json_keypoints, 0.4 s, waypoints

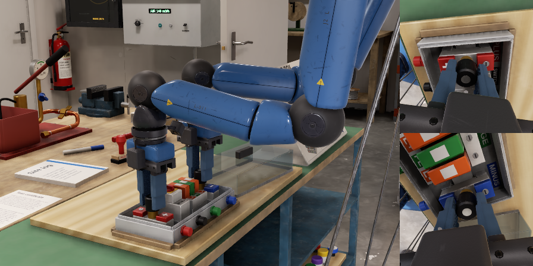R 424 99 92, 0 -1 -100, 98 -19 0, 28. L 424 289 91, 0 0 -100, 96 -27 0, 28. Base. Camera -200 1155 498, 49 -83 -25, -86 -51 -1
{"right": {"points": [424.3, 100.1, 212.1, 400.5, 103.9, 92.0, 448.0, 94.8, 92.1]}, "left": {"points": [424.3, 289.3, 210.8, 447.0, 282.1, 90.7, 400.6, 295.3, 90.8]}, "base": [0.0, 0.0, 0.000]}

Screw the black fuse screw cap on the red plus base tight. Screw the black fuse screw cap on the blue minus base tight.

{"right": {"points": [424.9, 99.1, 211.9, 413.3, 118.3, 91.9, 435.0, 78.9, 92.0]}, "left": {"points": [424.2, 289.4, 211.1, 432.7, 268.4, 91.2, 414.9, 308.7, 91.0]}, "base": [-0.3, 0.3, 0.000]}
